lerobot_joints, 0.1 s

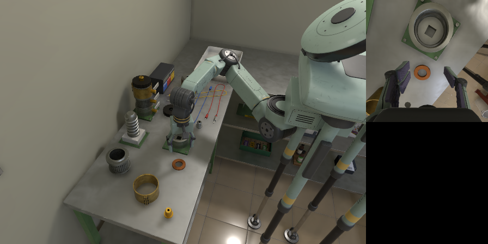R joints 43 109 -76 122 -67 91 -39, 582 144 77, 0 -1 -100, -87 -50 1, 78. Torso joints 618. Base. Camera 367 806 822, 23 -71 -66, -95 -32 3
{"j1.pos": 42.9, "j2.pos": 109.3, "j3.pos": -76.4, "j4.pos": 121.7, "j5.pos": -66.5, "j6.pos": 91.4, "j7.pos": -38.6, "grip.pos": 65, "t1.pos": 617.8, "forward.pos": 0.0, "left.pos": 0.0, "turn_left.pos": 0.0}

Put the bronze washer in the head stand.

{"j1.pos": 37.2, "j2.pos": 107.8, "j3.pos": -79.8, "j4.pos": 121.6, "j5.pos": -69.4, "j6.pos": 88.9, "j7.pos": -26.1, "grip.pos": 65, "t1.pos": 617.9, "forward.pos": -0.1, "left.pos": -0.1, "turn_left.pos": 0.0}
